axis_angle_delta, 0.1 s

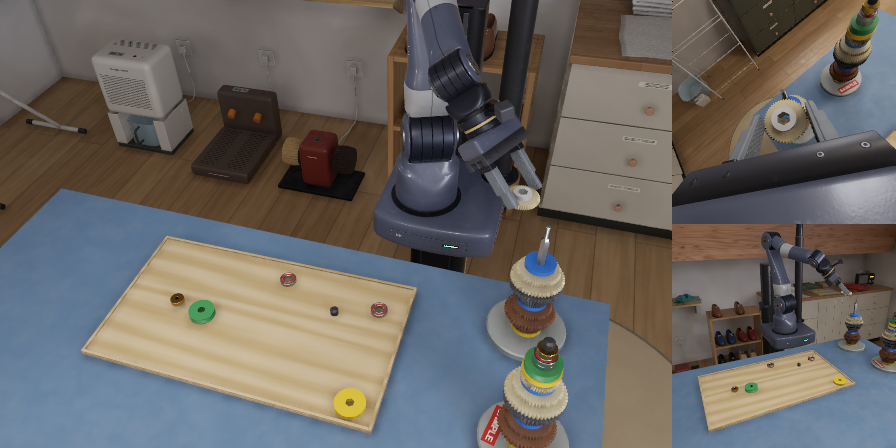R 338 224 321, 33 63 -70, 89 -45 1, 56. Base. Camera 1192 248 1017, -67 -29 -68, -34 94 -6

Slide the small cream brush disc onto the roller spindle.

position: 1.8 3.4 -0.5; rotation: 0.94 -0.12 0.32 0.1; gripper: 4.6
base: 0.0 0.0 0.0
